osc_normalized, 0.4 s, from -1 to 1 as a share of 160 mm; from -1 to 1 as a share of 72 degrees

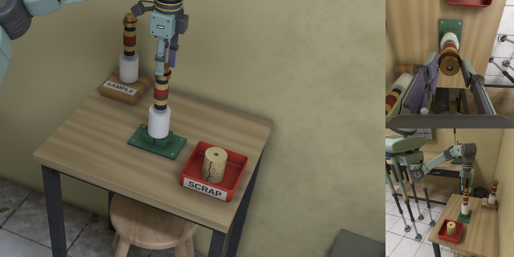R 772 -66 258, 0 0 -100, -95 -32 0, 38. Camera -56 -686 920, 66 41 -64, 59 -80 10

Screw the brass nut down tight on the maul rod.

[-0.002, -0.001, 0.002, 0.000, -0.001, -0.145, 0.60]
